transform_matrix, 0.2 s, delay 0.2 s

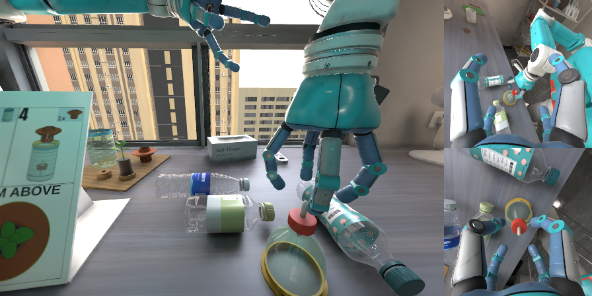R 354 41 147, 0 -1 -100, -98 -17 0, 57, tips 0 -35 123, 35 0 123, 0 35 123, -35 0 123. L 418 170 369, 0 -90 -44, -34 -41 85, 122, tips 0 67 123, 68 0 123, 0 -67 123, -67 0 123. Base. Head 32 18. Camera 157 49 252, 81 50 -31, 53 -85 0
right matrix: 0.173 -0.985 0.001 0.354 -0.985 -0.173 -0.005 0.041 0.006 0.000 -1.000 0.147; gripper: 0.057; thumb: 0.000 -0.035 0.123; index: 0.035 0.000 0.123; middle: 0.000 0.035 0.123; ring: -0.035 0.000 0.123
left matrix: 0.939 -0.343 -0.003 0.418 -0.152 -0.410 -0.899 0.170 0.307 0.845 -0.437 0.369; gripper: 0.122; thumb: 0.000 0.067 0.123; index: 0.068 0.000 0.123; middle: 0.000 -0.067 0.123; ring: -0.067 0.000 0.123
base: 0.000 0.000 0.000
head: 0.557 0.316

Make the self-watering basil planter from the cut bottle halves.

right matrix: 0.173 -0.985 0.001 0.349 -0.985 -0.173 -0.005 0.042 0.005 0.000 -1.000 0.125; gripper: 0.047; thumb: 0.000 -0.031 0.123; index: 0.030 0.000 0.123; middle: 0.000 0.030 0.123; ring: -0.030 0.000 0.123
left matrix: 0.938 -0.346 -0.003 0.418 -0.154 -0.409 -0.899 0.170 0.310 0.844 -0.437 0.369; thumb: 0.000 0.068 0.123; middle: 0.000 -0.067 0.124; ring: -0.068 0.000 0.123
head: 0.555 0.316
